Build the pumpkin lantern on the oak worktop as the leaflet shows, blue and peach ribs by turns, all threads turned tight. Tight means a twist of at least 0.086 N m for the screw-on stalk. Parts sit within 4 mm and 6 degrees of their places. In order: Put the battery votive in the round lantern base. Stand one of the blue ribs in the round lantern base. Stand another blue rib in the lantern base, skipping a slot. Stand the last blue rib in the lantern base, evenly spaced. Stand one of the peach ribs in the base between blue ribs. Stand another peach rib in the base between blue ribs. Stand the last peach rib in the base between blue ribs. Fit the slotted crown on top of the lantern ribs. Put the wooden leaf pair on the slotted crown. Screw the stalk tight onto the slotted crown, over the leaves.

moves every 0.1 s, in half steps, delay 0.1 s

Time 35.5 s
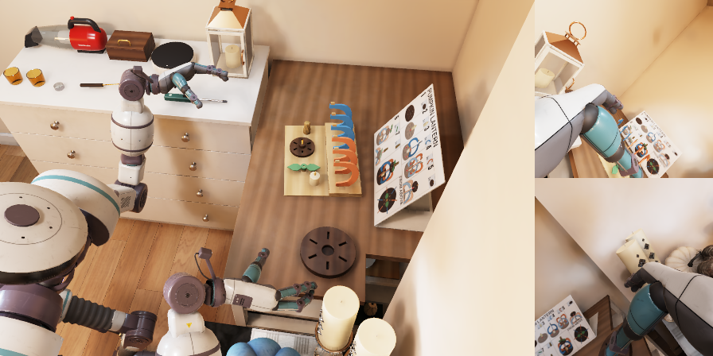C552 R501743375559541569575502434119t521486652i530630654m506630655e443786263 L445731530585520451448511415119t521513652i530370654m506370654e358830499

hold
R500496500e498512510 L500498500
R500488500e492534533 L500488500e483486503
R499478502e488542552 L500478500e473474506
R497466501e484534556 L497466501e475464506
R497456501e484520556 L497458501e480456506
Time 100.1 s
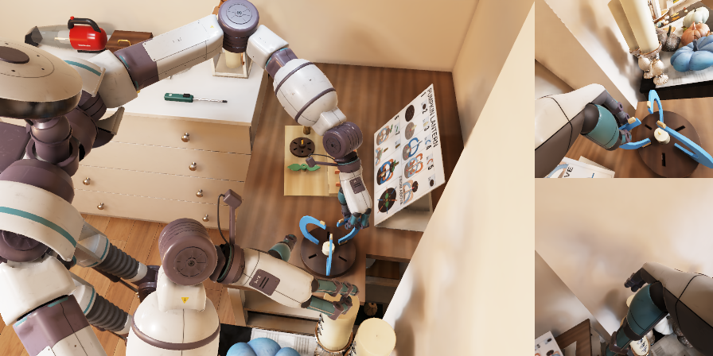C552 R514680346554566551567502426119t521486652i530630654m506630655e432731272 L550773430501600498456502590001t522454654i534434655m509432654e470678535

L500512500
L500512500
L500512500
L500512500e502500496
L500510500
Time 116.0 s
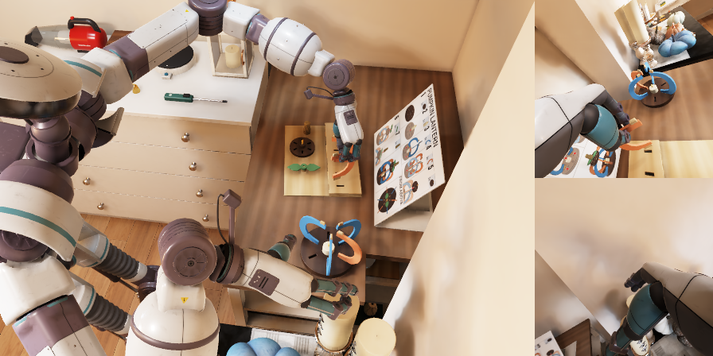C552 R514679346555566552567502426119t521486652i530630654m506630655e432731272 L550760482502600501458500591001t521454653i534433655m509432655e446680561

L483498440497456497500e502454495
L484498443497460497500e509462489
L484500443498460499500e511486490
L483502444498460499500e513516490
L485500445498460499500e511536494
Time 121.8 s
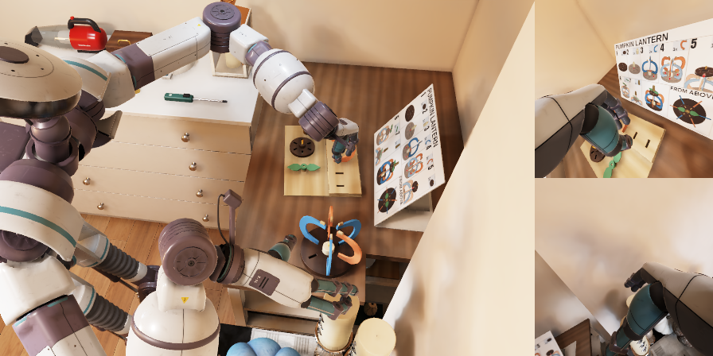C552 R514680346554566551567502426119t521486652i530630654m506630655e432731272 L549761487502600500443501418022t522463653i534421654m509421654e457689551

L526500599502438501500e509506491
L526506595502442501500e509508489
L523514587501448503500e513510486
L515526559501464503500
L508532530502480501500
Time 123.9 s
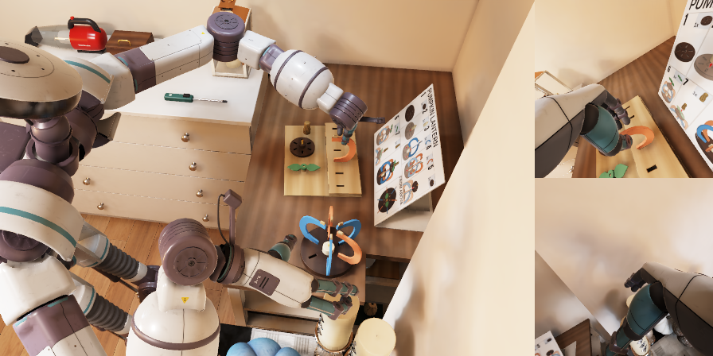C552 R514680346554566551567502426119t521486652i530630654m506630655e432731272 L554772514500600501496501400019t522461653i534422654m509422654e459696548

L500510500t500496500i500505500m500505500
L500500500t500496500i500505500m500505500
Lt500496500i500505500m500505500
Lt500496500i500505500m500505500
Lt499500500i500505500m500501500
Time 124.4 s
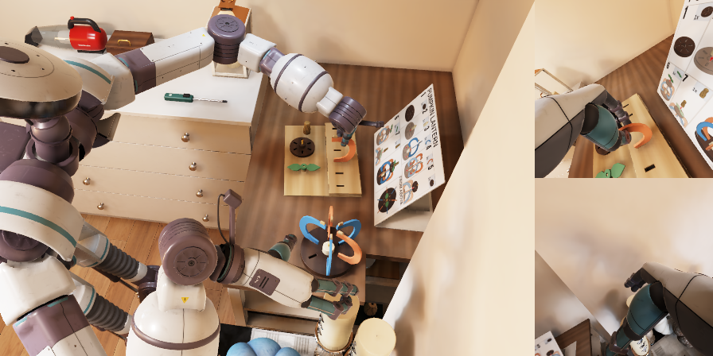C552 R514680346555566551567502426119t521486652i530630654m506630655e432731272 L554775513500600500496500400005t522455653i534429655m509430655e459698548

L500502500t500496498i499501499m500501499
Lt501491497i499502498m499503498
L500496500t501486496i499503498m499505498
L500472500t501488496e501482503
L498446495500504500500i499506498m500505497e499470506
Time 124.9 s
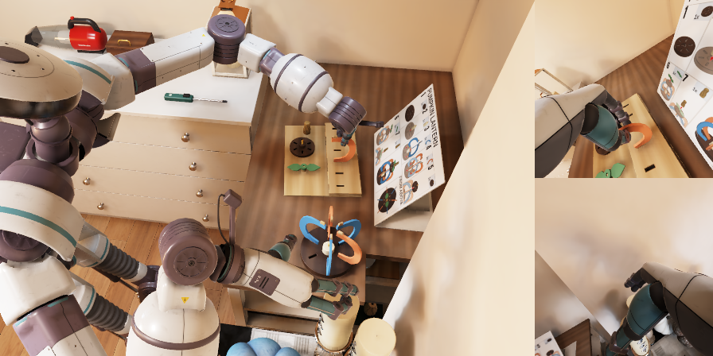C552 R514680346554566551567502426119t521486652i530630654m506630655e432731272 L554775513500600501496501400002t522453653i534430654m509431654e459698548

L490430469500524500500t501490497e491464516
L480430441500546500500e480464524
L474438425500560500500e478468525
L471446422497564501500e475472526
L470460419497566501500e479478523
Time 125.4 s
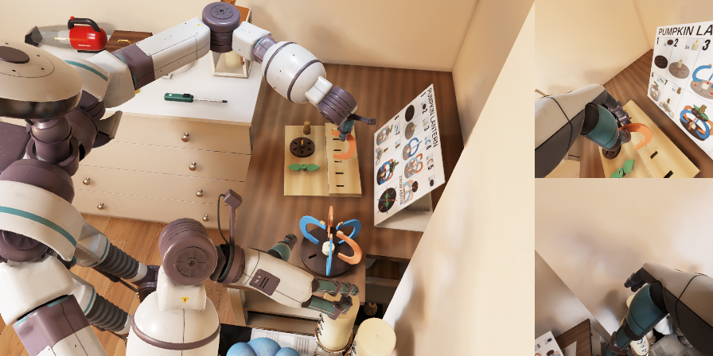C552 R514679346555566552567502426119t521486652i530630654m506630655e432731272 L551759503501600501468501405002t522453653i534431654m509431654e456689552

L472462420498566499500e479480522
L473464418498566499500e480484520
L472462420498564499500e482484516
L472468420497564501500e482486516
L472468420496566500500e483488514
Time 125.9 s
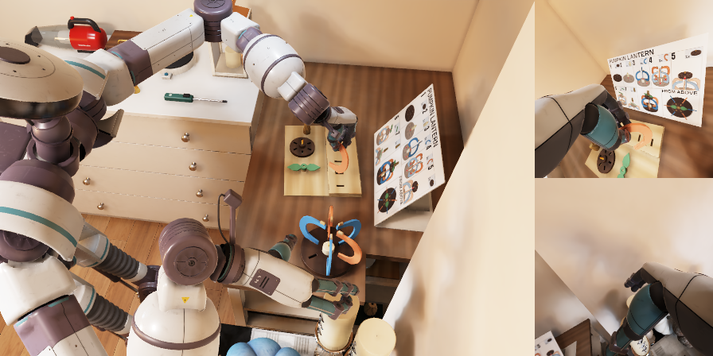C552 R514680346554566551567502426119t521486652i530630654m506630655e432731272 L544748482501600501420501440002t522453653i534431654m509431654e451684557

L472470420496566500500e485490513
L472470420496566498500e490492509
L473470418496566498500e494490504
L473468418498566499500
L472470420498566499500
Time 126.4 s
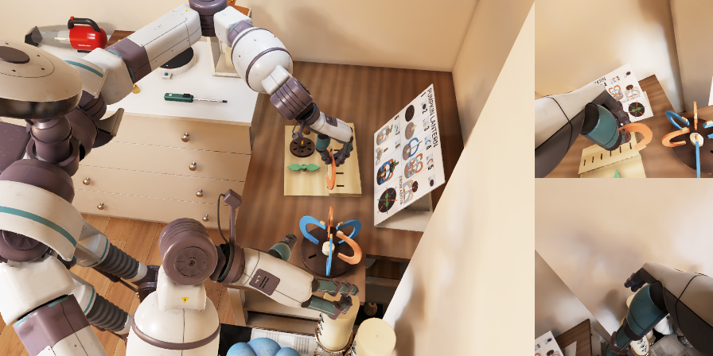C552 R514679346555566551567502426119t521486652i530630654m506630655e432731272 L536740460501600499400501496002t522453653i534431654m509431654e448680559

L473472418496566500500
L475470419496566500500e514490489
L475472419496566498500e519486482
L473478418496566498500
L473492418498564499500
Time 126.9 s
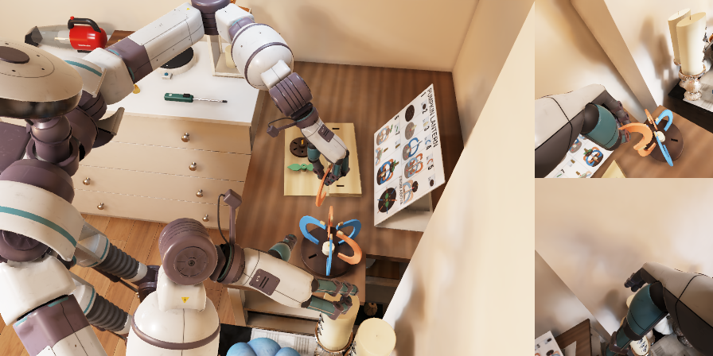C552 R514680346554566551567502426119t521486652i530630654m506630655e432731272 L529732439502600498416502554002t522453653i534431654m509431654e452678556

L474534425498560499500
L480570432498554499500
L487602450497540501500e528550471
L492616470497526501500e519552478
L494616484497514501500e511552485
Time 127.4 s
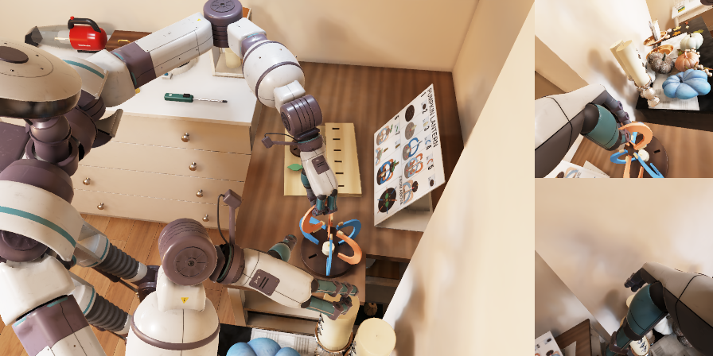C552 R514680346555566551567502426119t521486652i530630654m506630655e432731272 L523743420502600497452503588002t522453653i534431654m509431654e460684548

L495604491498508499500
L497584497
L500558500
L500530500
hold
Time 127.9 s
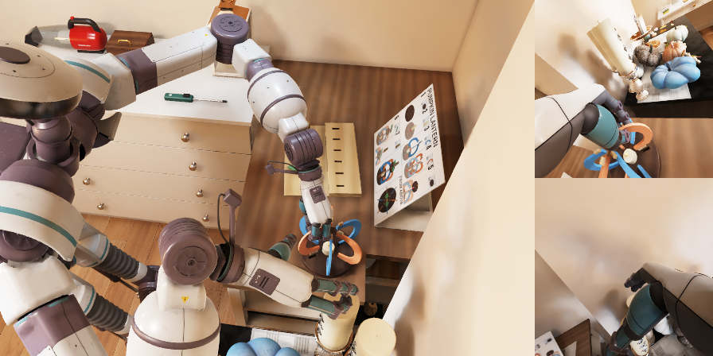C552 R514679346555566551567502426119t521486652i530630654m506630655e432731272 L522768418502600496459504591002t522453653i534431654m509431654e462696545

L500500500
hold
R500500500
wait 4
L500498500
hold
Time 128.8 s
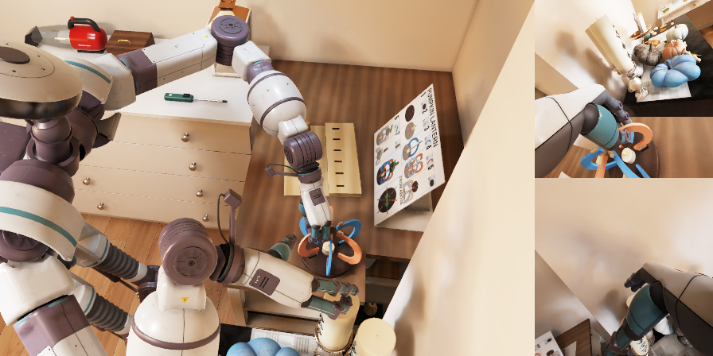C552 R514679346554566551567502426119t521486652i530630654m506630655e432731272 L522769418502600496459504591002t522453653i534431654m509431654e462697545

hold
hold
L499502502499502502500
L501506503500506504500
L502510501500506504500
L503512499
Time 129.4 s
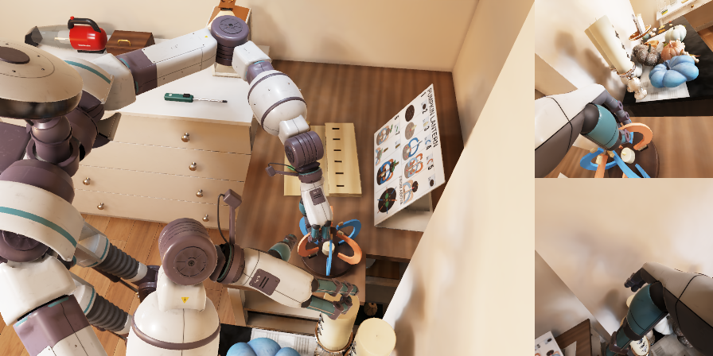C552 R514679346555566551567502426119t521486652i530630654m506630655e432731272 L522770418500600496461504592002t522453653i534431654m509431654e462697545

L500512500
L500512500
L500512500
L500512500
L500510500
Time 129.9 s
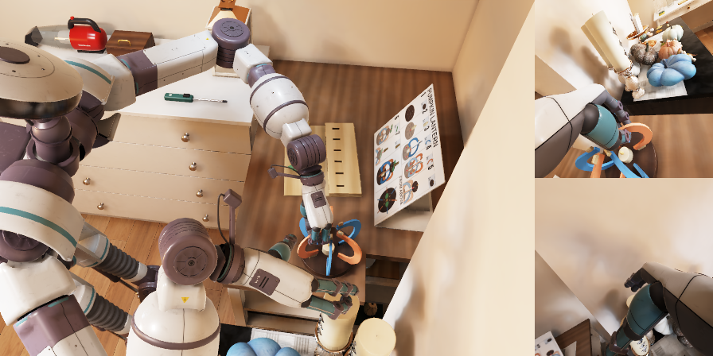C552 R514679346555566551567502426119t521486652i530630654m506630655e432731272 L522773418499600496462503592002t522453653i534431654m509431654e462699544

L500512500e501498498
L500510500
hold
hold
hold
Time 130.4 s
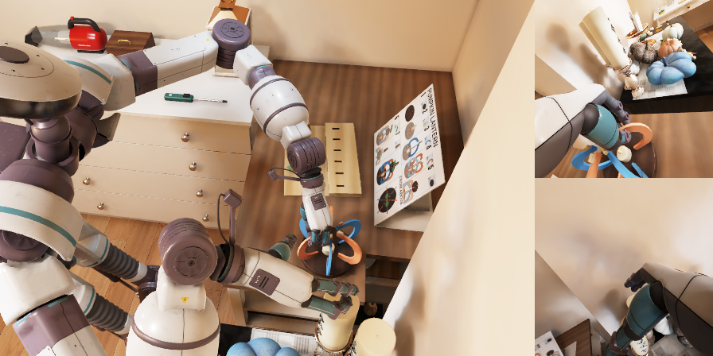C552 R514680346554566551567502426119t521486652i530630654m506630655e432731272 L522775418499600496462503592001t522453653i534431654m509431654e462699544

hold
Lt501495498i499503499m500503499
Lt500501500i500501500m500501500
Li500499500m500499500
Li500499500
Lt500500499i500498500m500498500
Lt500501500
Lt500504500i500497500m500496500
Lm500497500
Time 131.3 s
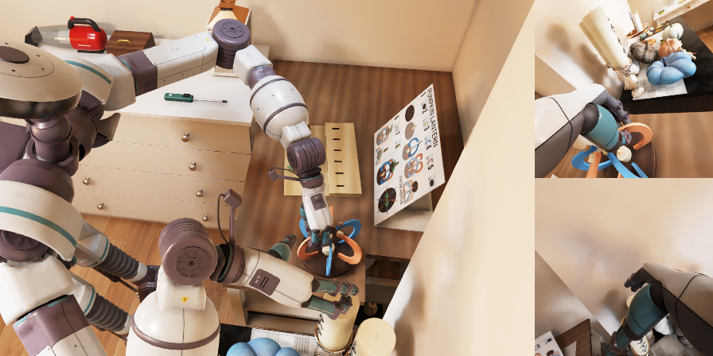C552 R514680346554566551567502426119t521486652i530630654m506630655e432731272 L522775418499600496462503592006t522455653i534428655m510429654e462699544

hold
Li500499500
L500484500t500503500i500497500m500497500
L499456502t500507500i500493500m500493500
L499436522t500510500i500490500m499490500
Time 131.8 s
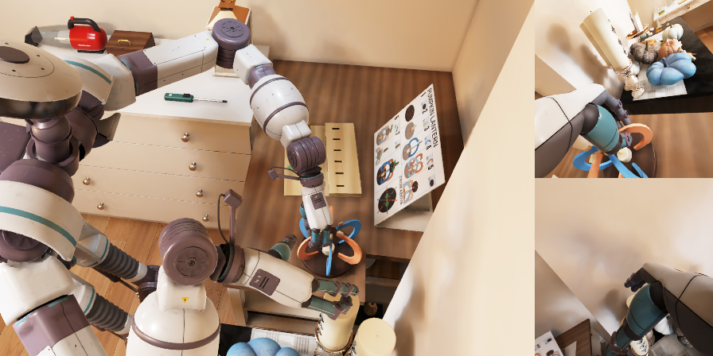C552 R514680346554566551567502426119t521486652i530630654m506630655e432731272 L522773418499600496462503592015t522460653i534425655m510424654e462699544

L501432553t500511500i500489500m499489500
L500448583502498501500t500509500i500491500m500491500e453470556
L500470603e441476563
L498496613501496503500e432490564
L500508614e432498559
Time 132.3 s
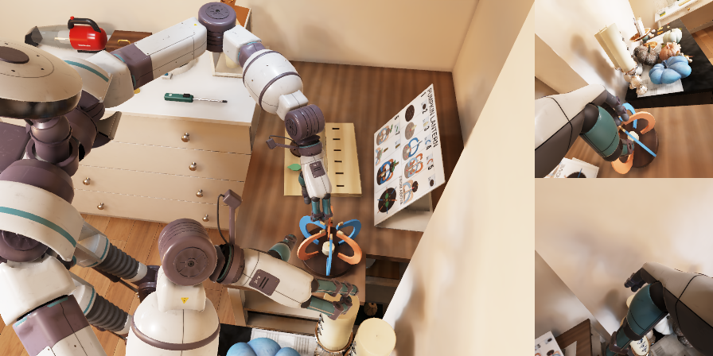C552 R514680346554566552567502426119t521486652i530630654m506630655e432731272 L522760437500600497461503592041t521472653i534411655m509411654e453692555

L500516612502496501500e433500553
L499524609e435504548
L501522610502496501500e437502542
L501526610e439504539
L501526610502496501500e441502535
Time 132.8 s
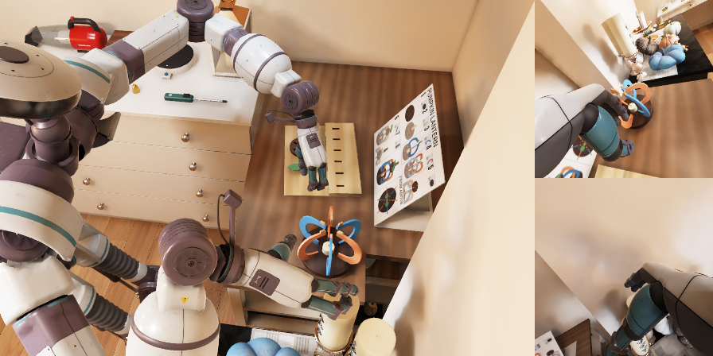C552 R514680346554566552567502426119t521486652i530630654m506630655e432731272 L521765466499600497458502591042t521473653i534411655m509411654e435692569

L499528609e445500530
L499530609502498501500
L499530609503496499500
L501530610
L499532609502496501500
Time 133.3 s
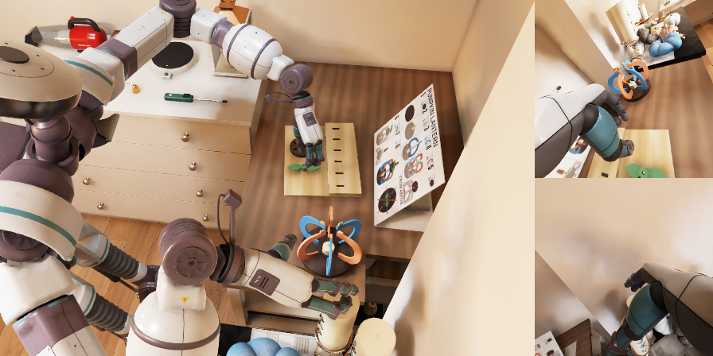C552 R514679346554566552567502426119t521486652i530630654m506630655e432731272 L521773496500600498455502589042t521473653i534411655m509411654e420693577

L500532607e467498514
L500536607502498501500e471496511
L502540604503496499500e476500509
L500544598
L498550578502498501500
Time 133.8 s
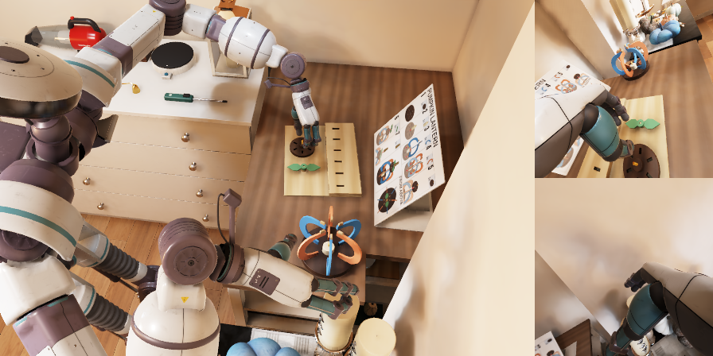C552 R514679346555566551567502426119t521486652i530630654m506630655e432731272 L521782524500600499452501588042t521473653i534411655m509411654e410693580

L500546548
L501536522
hold
hold
hold
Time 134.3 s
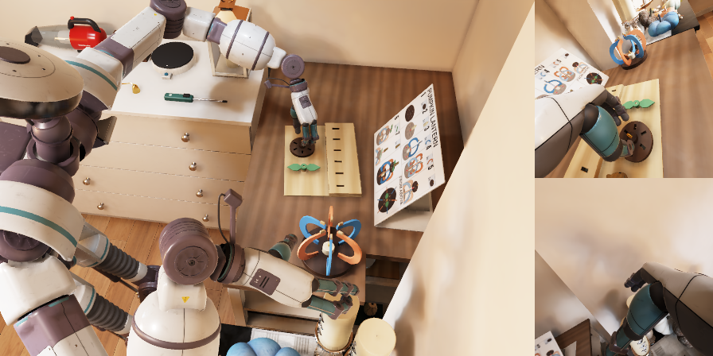C552 R514680346554566551567502426119t521486652i530630654m506630655e432731272 L521791534499600499452501588042t521473653i534411655m509411654e410696580

hold
L503524503502498501500
L505546509t500498500i500502500m500501500
L504554506t500495500i500505500m500505500
L503544503501500498500i500505500
